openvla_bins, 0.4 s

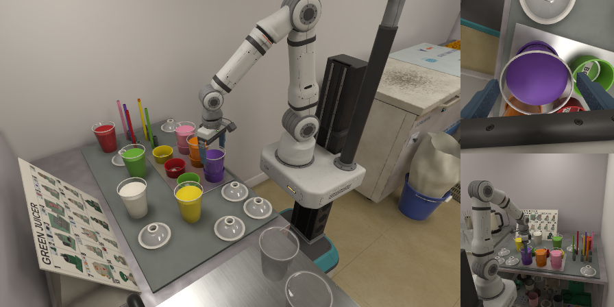R -64 -3 1050, -1 80 60, -55 50 -67, 104. Base. Camera 757, 1 -80 -59

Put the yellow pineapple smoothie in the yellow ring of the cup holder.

118 119 84 128 114 118 241 128 128 128
